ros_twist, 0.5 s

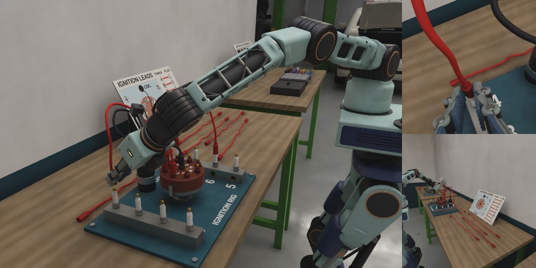R 565 562 961, 70 -12 -70, -17 -98 0, 15. Base. Camera 98 1087 1328, 39 -85 -36, -91 -42 0

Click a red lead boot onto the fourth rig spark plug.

twist: {linear: {x: 0.001, y: 0.000, z: -0.027}, angular: {x: 0.00, y: 0.00, z: 0.00}}
gripper: {position: 0.000}
cmd_vel: {linear: {x: 0.000, y: 0.000}, angular: {z: 0.000}}
